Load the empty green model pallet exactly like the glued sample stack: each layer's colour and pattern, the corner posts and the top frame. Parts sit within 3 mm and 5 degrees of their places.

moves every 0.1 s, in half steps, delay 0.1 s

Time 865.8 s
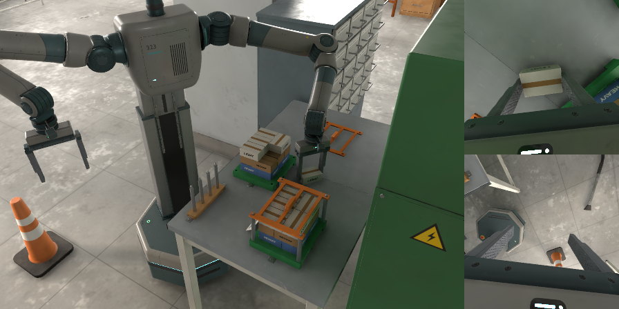C538 R352699488500600500411500455128e283599527 L564763554500600500405500468084e578658628

hold
L498498502498500500491
hold
hold
hold
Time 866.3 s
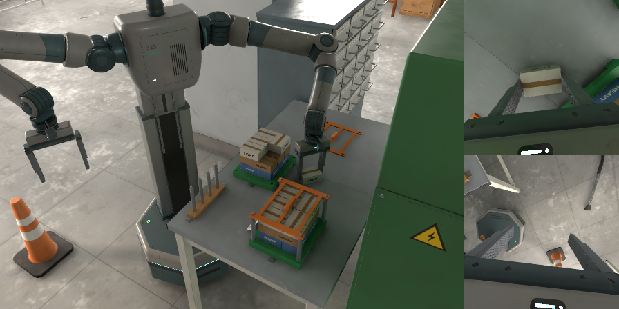C538 R352699488500600500411500455128e283599527 L563763554500600499405500468082e578658629

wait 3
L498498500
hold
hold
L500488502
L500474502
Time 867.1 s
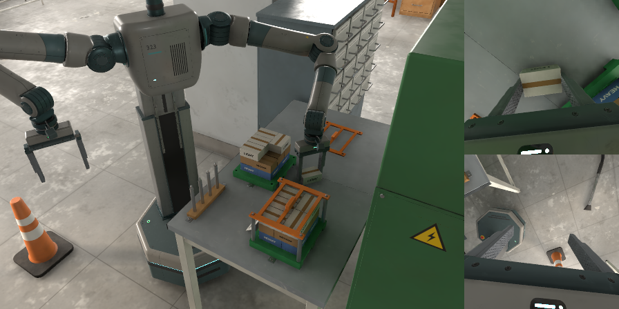C538 R352699488500600500411500455128e283599527 L563763553500600499405500468082e578657629

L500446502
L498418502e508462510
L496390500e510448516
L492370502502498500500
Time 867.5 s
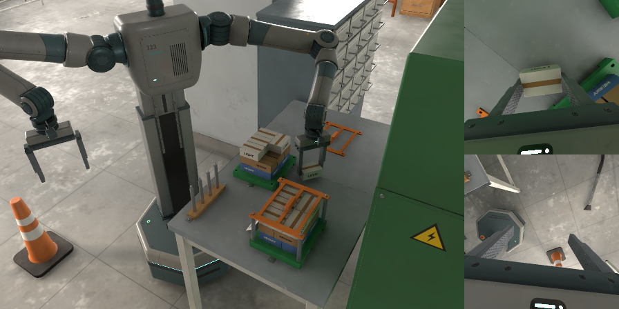C538 R352699488500600500411500455128e283599527 L563755553500600499405500468084e579655630

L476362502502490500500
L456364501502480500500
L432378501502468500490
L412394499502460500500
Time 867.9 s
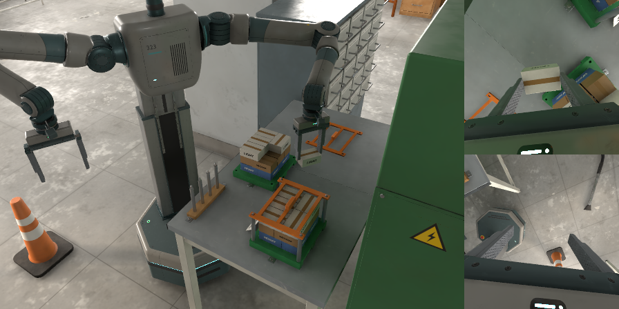C538 R352699488500600500411500455128e283599527 L559734553501600499407500462083e580646634

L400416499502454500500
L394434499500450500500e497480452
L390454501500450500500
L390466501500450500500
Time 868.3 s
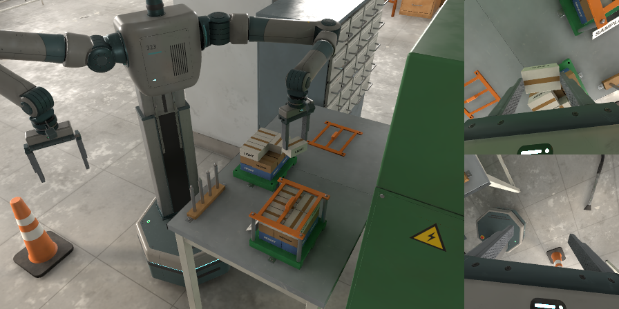C538 R352699488500600500411500455128e283599527 L544721552501600499420501440082e581642629

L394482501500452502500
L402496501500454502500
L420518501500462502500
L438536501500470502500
